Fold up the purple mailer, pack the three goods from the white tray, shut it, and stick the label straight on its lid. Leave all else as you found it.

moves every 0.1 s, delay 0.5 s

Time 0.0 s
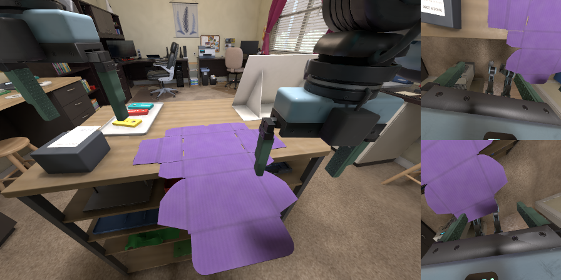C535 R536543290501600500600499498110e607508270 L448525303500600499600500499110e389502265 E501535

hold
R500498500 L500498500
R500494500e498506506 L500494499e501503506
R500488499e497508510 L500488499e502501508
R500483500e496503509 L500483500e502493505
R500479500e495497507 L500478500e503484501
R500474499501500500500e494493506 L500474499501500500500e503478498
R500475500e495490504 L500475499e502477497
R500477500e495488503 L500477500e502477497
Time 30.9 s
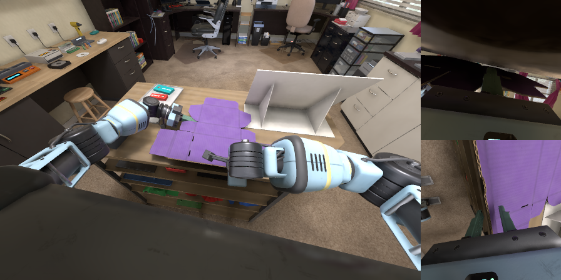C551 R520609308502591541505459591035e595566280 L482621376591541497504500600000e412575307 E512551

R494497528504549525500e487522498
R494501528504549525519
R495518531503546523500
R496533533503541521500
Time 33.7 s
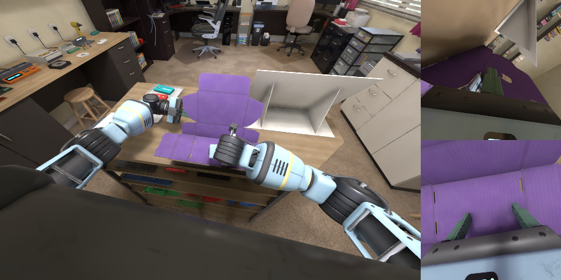C551 R515622332504585552600499494090e583587275 L486604365594518471527409532000e419579307 E512551

L497512480505495512500
L498503500500500503500
L499499520498504496500
L497502534498502495500
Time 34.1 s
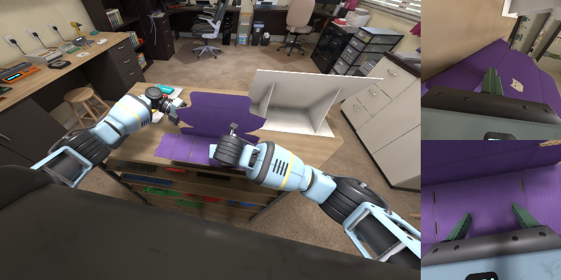C551 R514622332504585552600499494090e583587275 L487608355583546468543411484000e408579304 E512551

R499513498 L492507537501496499500
L483509536507488503500
L473508533514482507500e472496490
L465507531520477509500e454496480
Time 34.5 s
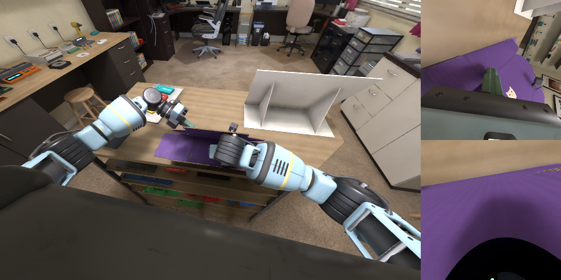C551 R514622332504585552600499495090e583587275 L486610353580552470549415481000e405578303 E512551

L467505525520479509500
L481502513512488505500
hold
hold
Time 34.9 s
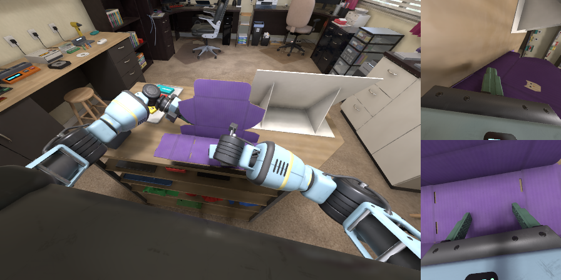C551 R514622332504585552600499495090e583587275 L479613368581557487554418480000e406576304 E512551

hold
hold
hold
L499502502
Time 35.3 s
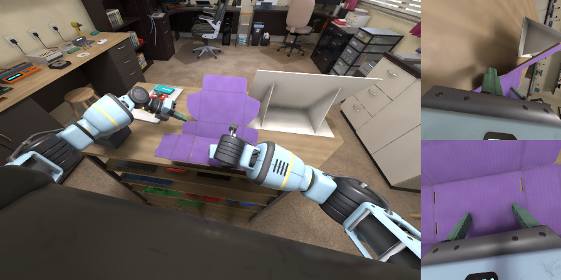C551 R515622332504585552600499495090e583587275 L471614374576563514565427477000e394576298 E512551

hold
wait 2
L502501488501501501500
L504501476502503503500
L503501470502502504500
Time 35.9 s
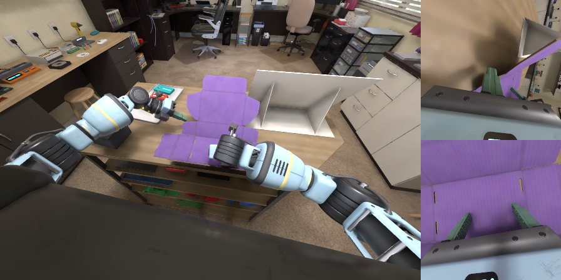C551 R514622332504585552600499495090e583587275 L470614374576563514565427477000e394576298 E512551

L505506467501500505500
L508502470502499504500
L512501472503499504500
L518499478503499505500
L524499485503499506500
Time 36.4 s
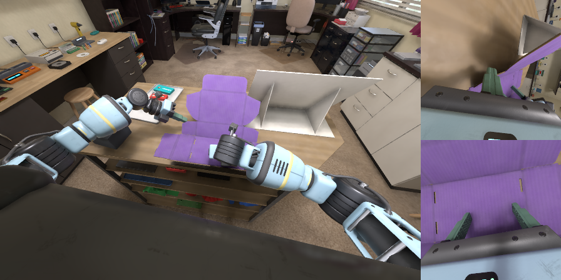C551 R515622332504585552600499495090e583587275 L471613368575565514566429474000e389575294 E512551

L528500493504498505500
L529502500504498505500e517502514
L525502508503499504500
L520501513
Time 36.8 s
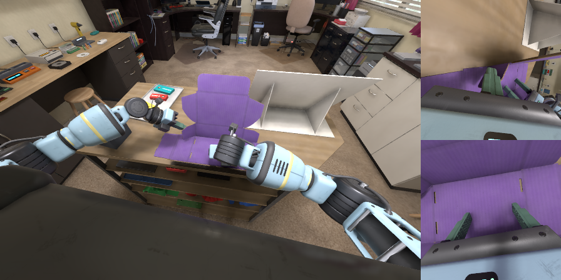C551 R515622332504585552600499495090e583587275 L474614357571568517570434473000e384574291 E512551

hold
L497501501499500499500
L479499494498501497500
L464499488496502495500
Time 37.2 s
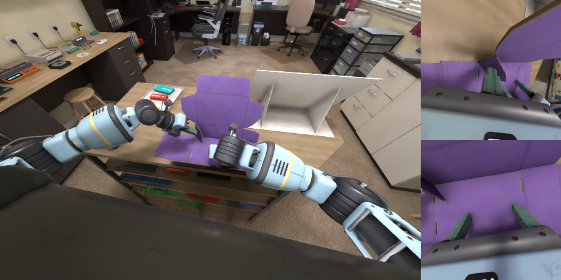C551 R515622332504585552600499495090e583587275 L485614353564573523576442471000e388574294 E512551

L458501476492503496500
L458503465489503499500
L459503459488503501500
L459503459487504501500
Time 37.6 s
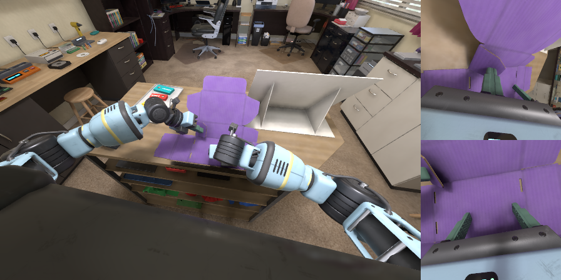C551 R514622332504585552600499495090e583587275 L488614355564573524577443471000e389575295 E512551

L460502459485504500500
L462501457485504501500
L475501453491503501500
L490501452
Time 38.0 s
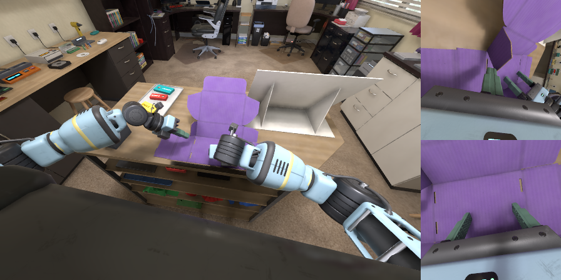C551 R515622332504585552600499495090e583587275 L473614345567572515573437475000e378571287 E512551

L512502464
L528502483499500500500e506506509
L527504505e513516518
L518506521
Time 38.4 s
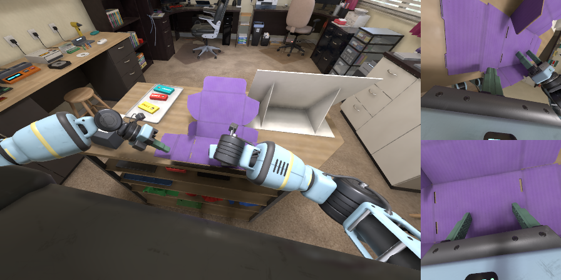C551 R514622332504585552600499495090e583587275 L454614325567574495573434485000e363560271 E512551

L511505529500500502500
L510501531501500503500
L514500529501500504500
L519501525500499504500
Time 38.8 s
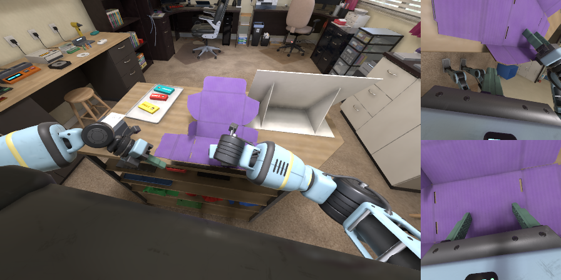C551 R514622332504585552600499495090e583587275 L460614312567574494573433485000e364560272 E512551

L525500518500499504500
L528499511501500504500
L530500502501500504500
L528502494501499504500
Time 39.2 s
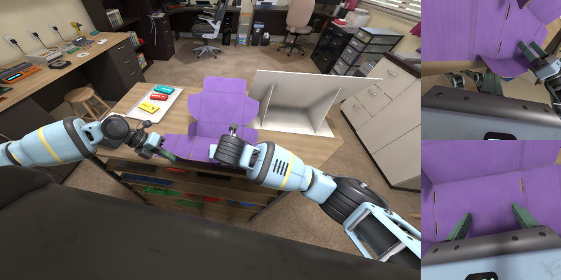C551 R515622332504585552600499495090e583587275 L465616322565576494575435485000e369566278 E512551

L523502488501499503500
R499511498 L516502486501500502500e507501506
R499501498 L505501494
R501489498497499502489 L494499506
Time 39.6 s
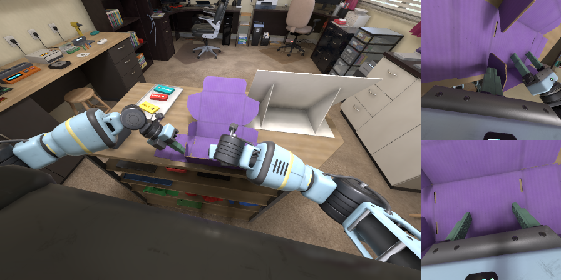C551 R514622332504585552600499495090e583587275 L476615330560580495579440485000e381572290 E512551

R512473501497499505500e516488502 L481496517
R527464503497499509471e531484497 L473491524501500502500
R549473506494499514500e550489481 L479482530504499511500
R566485509492499518460e560493467 L495475533508498521540
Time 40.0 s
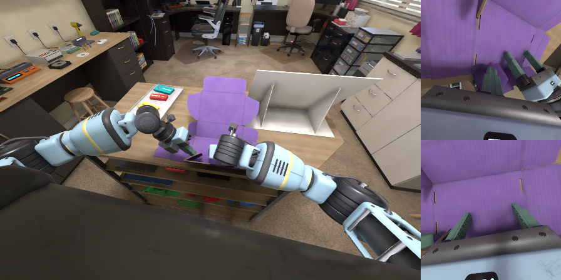C551 R514622332504586552600499495090e583587275 L485616325556583496581444484000e385573292 E512551

R574492512492500520472e559494461 L518483523510497525540
R568494515492500520475 L536497509511496525540
R551497524494499516500 L544506500511495525540
R532502533496499510495 L544510498511496522540
